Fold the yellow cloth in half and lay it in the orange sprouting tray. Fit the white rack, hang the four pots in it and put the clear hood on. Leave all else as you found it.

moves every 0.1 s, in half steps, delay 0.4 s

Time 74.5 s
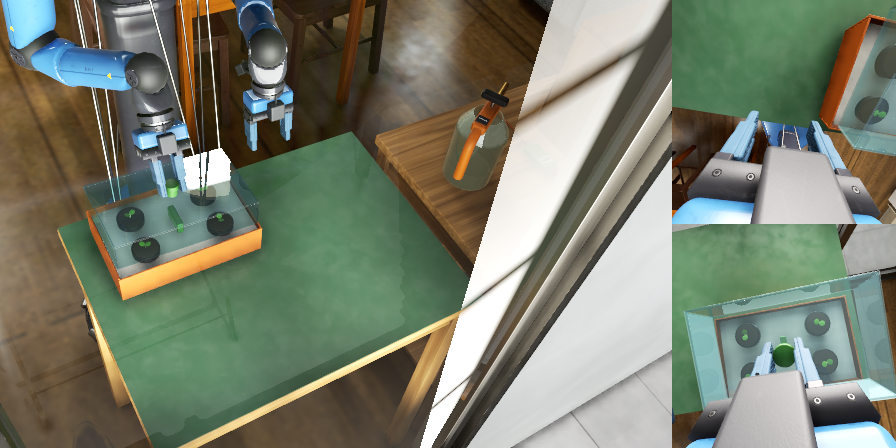C551 R455767474521586454413495451029e378740542 L500776523506599490413500450070e484738605

R500510500
R501508502
R502506504
R500504506
R501502508
R502502510502500499500
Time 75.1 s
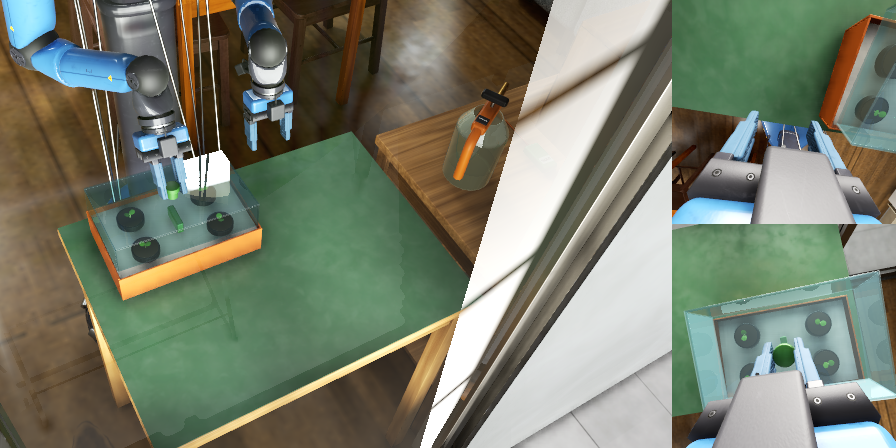C551 R455769474521586454413495451029e378740543 L499776523506599490413500450070e484738605

R501502508
R500504504501500497500
R499506503503500497500
R498508501505500496500
R499506498
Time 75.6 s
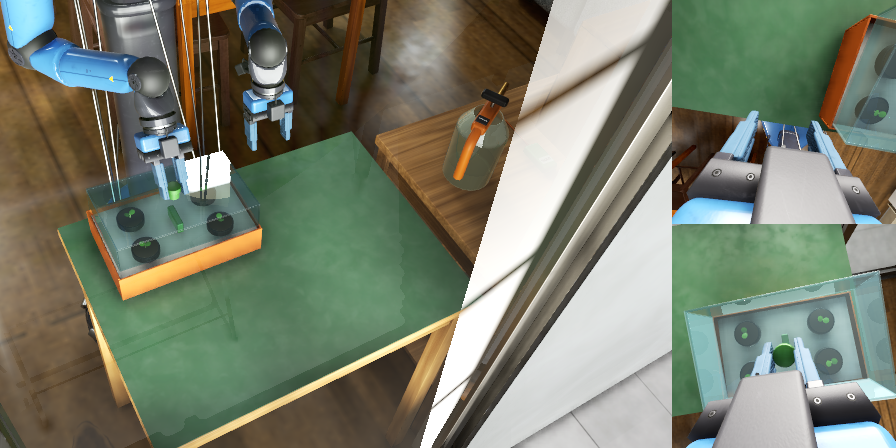C551 R455771476521587455413496451029e377740543 L499776523506599490413500450070e484738605

R502504499504500500500
R502504499505500502500
R501504497505500502500
R503504497506500500500
R501504497504500500500
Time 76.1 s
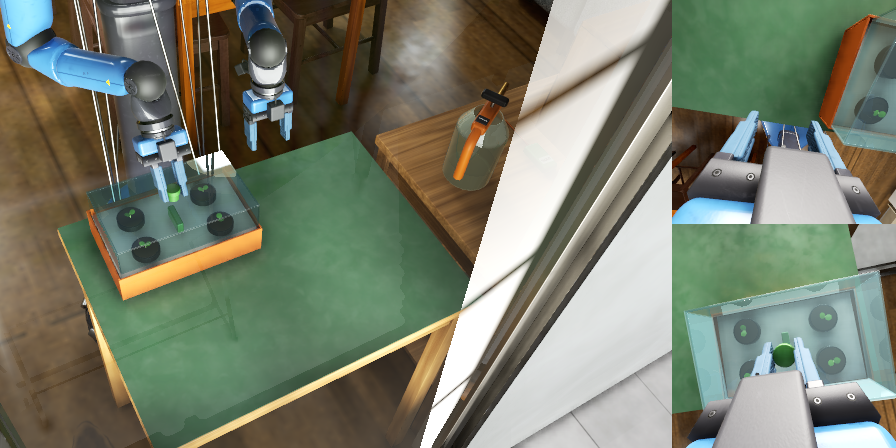C551 R455773476523587457413499450029e377740544 L499776523506599490413500450070e484738605

R501506497503500501500
R501506497
R498506496
R498508496502500499500
hold
